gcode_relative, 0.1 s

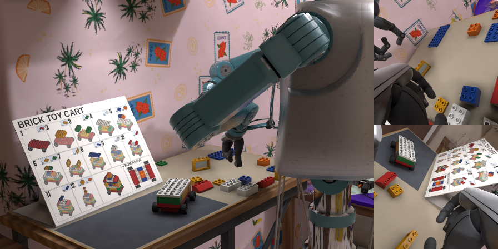R 460 -200 135, 0 0 -100, 50 87 0, 17, tips 17 24 107, 17 70 107, 6 43 74. L 304 -67 80, 0 1 -100, -66 75 0, 18, tips 17 -23 106, 17 -69 108, 6 -43 74. Base. Camera -195 1429 585, 39 -89 -23, -92 -39 -2

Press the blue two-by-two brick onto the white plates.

T1 G91 G1 X0.0 Y0.0 Z0.0 A0.0 B0.0 C0.0 S17.8
T2 G91 G1 X-4.7 Y-10.0 Z-6.3 A0.0 B0.0 C-2.8 S18.1
